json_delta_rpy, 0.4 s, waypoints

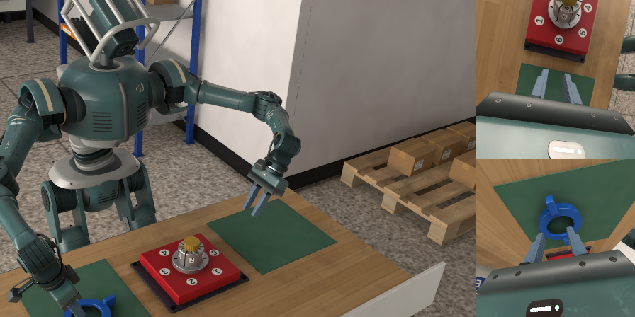R 574 -355 79, -8 38 -92, -100 -8 5, 44. L 534 195 145, 0 -50 -87, -100 0 0, 29. Base. Camera 1562 -747 1071, -67 57 -48, 60 79 10

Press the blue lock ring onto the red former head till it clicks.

{"right": {"position": {"x": 3.2, "y": -23.5, "z": -13.5}, "rotation": {"roll": 1.7, "pitch": -2.6, "yaw": 6.7}}, "left": {"position": {"x": -0.1, "y": -0.1, "z": -0.2}}, "base": {"forward": -0.2, "left": 0.1, "turn_left": 0.0}}
